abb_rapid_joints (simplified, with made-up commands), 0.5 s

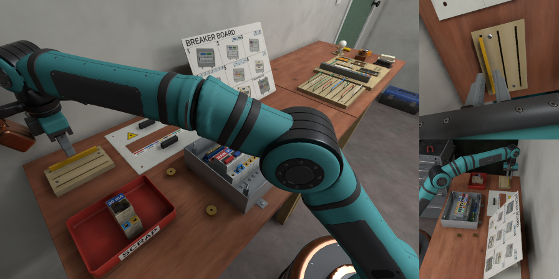R joints -10 38 50 0 92 -60, 995 165 62, 0 0 -100, -94 34 0, 18. Base. Camera 488 373 460, 31 -69 -66, -90 -43 3
MoveAbsJ [-10.0,37.5,49.8,-0.2,92.3,-59.9], v10, fine, tool0;
g_MoveTo 18.0;
Set_base [0.0,0.0,0.0];

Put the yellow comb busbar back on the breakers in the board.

MoveAbsJ [-9.9,37.2,53.1,-0.2,89.3,-59.9], v50, fine, tool0;
Set_base [-0.1,0.1,0.0];
